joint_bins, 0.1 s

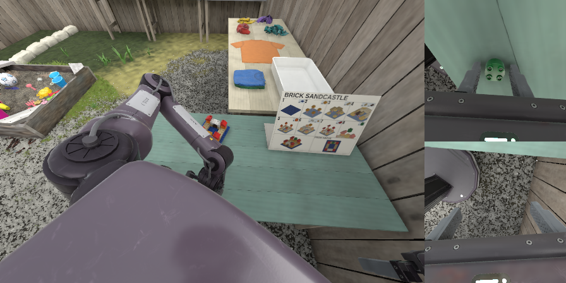R joints 159 67 -138 141 -84 28 110, 315 -267 285, 0 0 -100, 70 -71 0, 110. L joints 72 44 -115 133 -70 -35 94, 228 148 20, 0 0 -100, 99 15 0, 45. Torso joints 702. Base. Head 39 55. Camera 109 45 661, 44 36 -82, 63 -78 0

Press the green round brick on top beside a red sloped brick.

128 128 128 128 128 128 128 255 128 128 128 128 128 128 127 12 128 128 128 128 128 128
